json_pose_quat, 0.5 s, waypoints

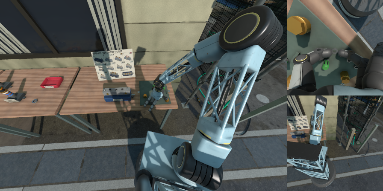R 519 214 829, -1 0 -100, -84 55 1, 16, tips 0 -21 158, 30 123 158, 0 18 160, -30 125 157. Base. Camera 10 220 1626, 56 13 -82, 23 -97 0
{"arm": {"position": [0.519, 0.214, 0.829], "rotation": [0.003, 0.475, -0.880, -0.003], "gripper": 0.016, "thumb": [0.000, -0.021, 0.158], "index": [0.030, 0.123, 0.158], "middle": [0.000, 0.018, 0.160], "ring": [-0.030, 0.125, 0.157]}, "base": [0.000, 0.000, 0.000]}

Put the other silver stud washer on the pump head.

{"arm": {"position": [0.519, 0.214, 0.828], "rotation": [0.003, 0.474, -0.880, -0.004], "gripper": 0.000, "thumb": [0.000, -0.019, 0.158], "middle": [0.000, 0.013, 0.158], "ring": [-0.030, 0.122, 0.160]}}
